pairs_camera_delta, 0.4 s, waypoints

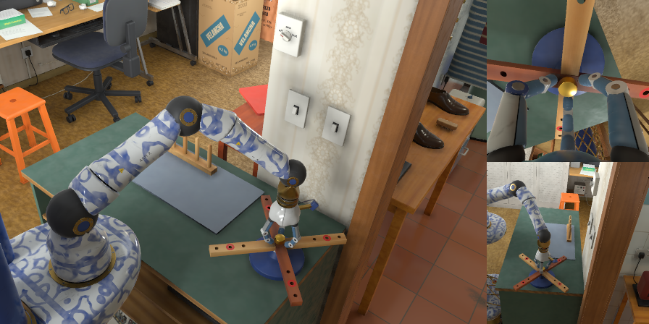R 108 226 1389, -8 78 62, -20 60 -78, 39, tips 0 -28 146, 24 14 146, -23 14 146. Base. Camera 1114, 8 -79 -61

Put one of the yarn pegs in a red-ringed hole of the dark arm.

position x=-8 y=-56 z=-16 rotation rx=+2.7 ry=+0.6 rz=-4.5 grip=-12 thumb thumb_x=+0 thumb_y=+7 thumb_z=+0 index index_x=-5 index_y=-3 index_z=+0 middle middle_x=+4 middle_y=-3 middle_z=+0
